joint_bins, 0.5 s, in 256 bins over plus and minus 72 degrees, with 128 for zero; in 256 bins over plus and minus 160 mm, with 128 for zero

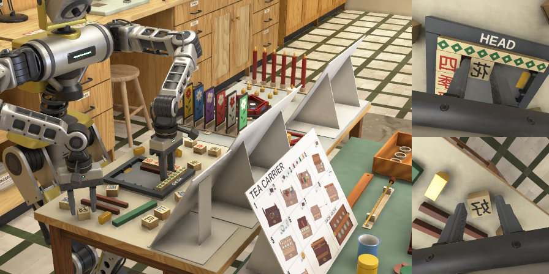R joints 99 65 -120 109 -93 68 80, 399 -313 29, 0 0 -100, -59 -81 0, 43. L joints 94 4 -113 77 -81 69 77, 456 -22 34, 0 0 -100, 11 -99 0, 31. Torso joints 378. Base. Camera 1509 -1317 879, -53 75 -40, 82 58 0

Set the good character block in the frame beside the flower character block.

128 128 128 128 128 128 128 56 128 128 128 128 128 128 128 107 128 128 128 128
